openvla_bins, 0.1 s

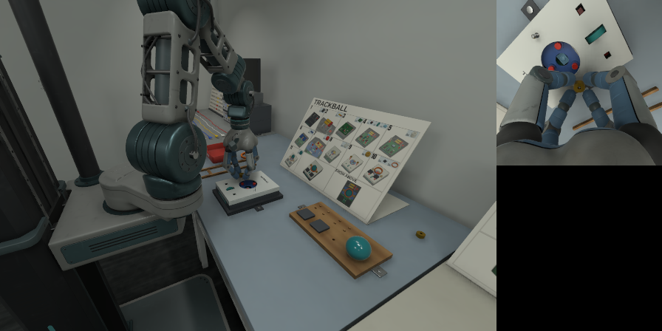R -22 24 761, 2 90 44, -56 -35 75, 24, tips 0 -21 157, 21 0 157, 0 22 157, -21 0 157. Base. Camera 1224, -2 -89 -45

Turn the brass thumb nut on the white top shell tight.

128 128 128 127 91 110 38 128 128 128 128 128 128 128 128 128 128 128 128 128 128 128
